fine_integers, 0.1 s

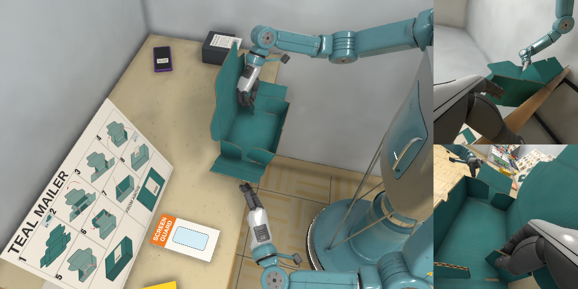R 582 -132 832, -15 2 -99, 49 87 -6, 0, tips 16 40 124, 21 52 125, 5 51 125. L 512 221 781, 44 -72 -54, -29 45 -84, 96, tips 15 12 123, 21 -106 124, 4 -106 125. Base. Camera 491 672 1630, 15 -60 -79, -97 -25 0
58192,-13198,83201,-7674,-28864,315,0,1637,4036,12413,2060,5218,12546,545,5064,12454,51231,22147,78070,-7008,24481,-13462,9600,1533,1219,12303,2111,-10582,12417,405,-10626,12540,0,0,0

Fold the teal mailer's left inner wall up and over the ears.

58103,-13494,82385,-7654,-28698,451,0,2028,7656,10303,1894,2630,11141,491,3670,11738,50961,20970,81029,-7263,25348,-12237,9600,1539,1170,12344,2172,-10644,12352,403,-10609,12542,17,0,0
